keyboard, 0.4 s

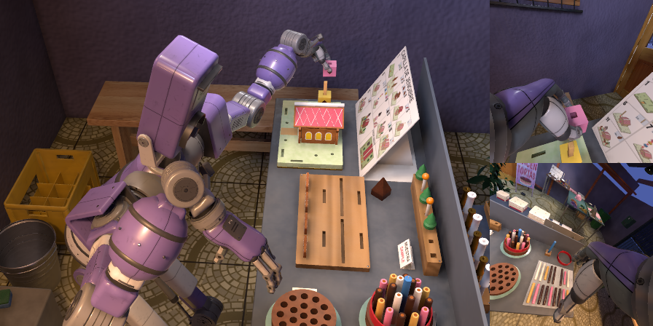R -25 887 701, 0 100 0, 92 0 -39, 96, tips 15 -12 123, 21 106 124, 4 106 125, -13 107 122. L 262 1161 1821, 57 82 -6, -10 0 -99, 25, tips 15 -19 124, 16 -73 125, 6 -45 63, -10 -43 56. Base. Camera 2171, -2 66 75, 100 3 0

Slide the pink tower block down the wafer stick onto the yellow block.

L> a8 f4 s15 e1 x15
